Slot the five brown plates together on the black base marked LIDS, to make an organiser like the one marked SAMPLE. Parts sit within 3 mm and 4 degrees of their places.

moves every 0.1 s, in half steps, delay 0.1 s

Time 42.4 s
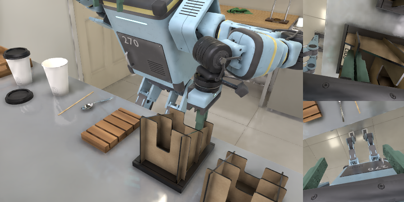C532 R464543467500600499423501564110e402514505 L538606383500600500443500418002e606559418

L500514500
L500506500
hold
hold
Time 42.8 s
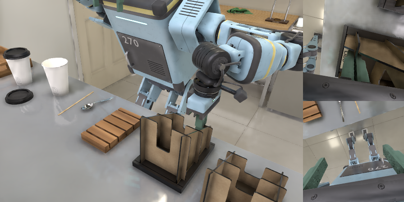C532 R464543467500600499423501564110e402514505 L538609383500600500443500418002e606560419

hold
L500500500500500500514
hold
hold
hold
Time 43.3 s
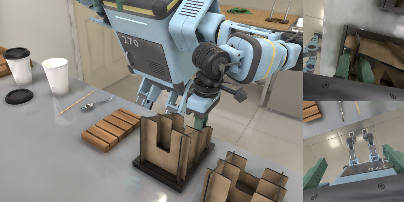C532 R464543467500600499423501564110e402514505 L538609383500600500443500418016e606560419

L500490500500500502514
L500474500
L500448502500500500500
L501420504
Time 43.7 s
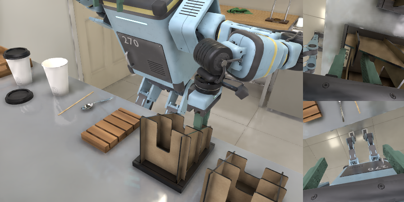C532 R464543467500600499423501564110e402514505 L538605383500600500443500418030e606560419

L506404509
L513404518
L518410524
L518416524
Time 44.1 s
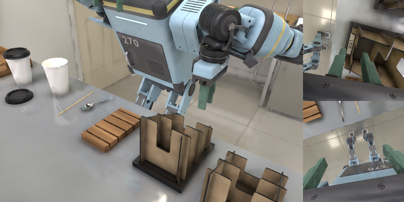C532 R464543467500600499423501564110e402514505 L540587385499600500443500418030e605556418

L511436517
L503462508
L503478504
Re502500500 L504488501e503486504
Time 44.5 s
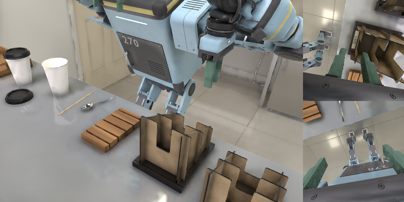C532 R464543468500600499423501564110e402514505 L542573389499600500443499418030e605552418

hold
hold
hold
hold
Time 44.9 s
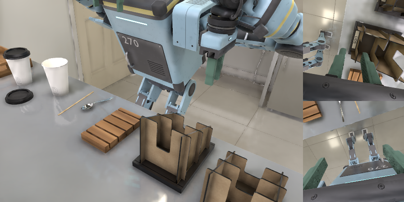C532 R464543467500600499423500564110e402514505 L543572389499600500443500418030e605551419

hold
L500500500
hold
hold
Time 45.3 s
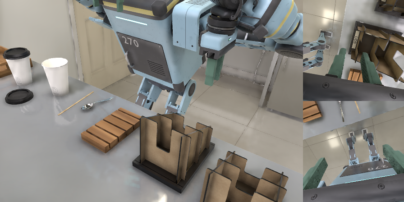C532 R464543467500600499423501564110e402514505 L542572389499600500443500418030e605551419

hold
hold
hold
hold
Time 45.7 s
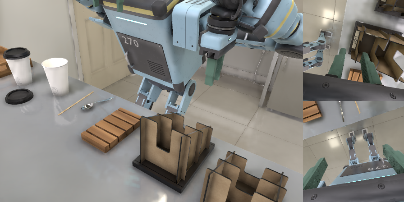C532 R464543467500600499423501564110e402514505 L542572389499600500443500418030e605551419

done
